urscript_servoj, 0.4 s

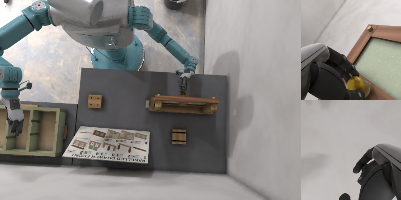R joints 119 45 -70 98 43 -67 5, 667 -242 1270, 75 -42 -51, 64 63 43, 29, tips 16 17 107, 16 77 108, 6 44 74. L joints 0 14 50 98 -37 60 56, 434 491 949, 100 0 1, 1 35 -94, 23, tips 16 -28 124, 24 -66 125, 6 -66 125. Torso joints 220. Base. Camera 638 310 2244, -12 0 -99, -5 100 0
servoj([2.0727, 0.7768, -1.2291, 1.7146, 0.7531, -1.1689, 0.0909]) # right
rq_move(178) # right
set_thumb([0.016, 0.017, 0.107]) # right
set_index([0.016, 0.077, 0.108]) # right
set_middle([0.006, 0.044, 0.074]) # right
servoj([-0.0023, 0.2447, 0.8769, 1.7054, -0.6497, 1.0487, 0.9807]) # left
rq_move(195) # left
set_thumb([0.016, -0.028, 0.124]) # left
set_index([0.024, -0.066, 0.125]) # left
set_middle([0.006, -0.066, 0.125]) # left
set_torso([0.220])
set_base([0.000, 0.000, 0.0000])

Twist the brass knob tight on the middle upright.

servoj([2.0719, 0.7766, -1.2297, 1.7142, 0.7523, -1.1685, 0.0915]) # right
rq_move(177) # right
set_thumb([0.015, 0.016, 0.107]) # right
set_index([0.016, 0.078, 0.108]) # right
servoj([-0.0411, 0.4840, 0.9170, 1.6978, -0.9302, 1.3066, 0.5571]) # left
rq_move(234) # left
set_thumb([0.017, -0.041, 0.121]) # left
set_index([0.023, -0.059, 0.124]) # left
set_middle([0.006, -0.061, 0.123]) # left
set_base([0.000, 0.000, 0.0001])
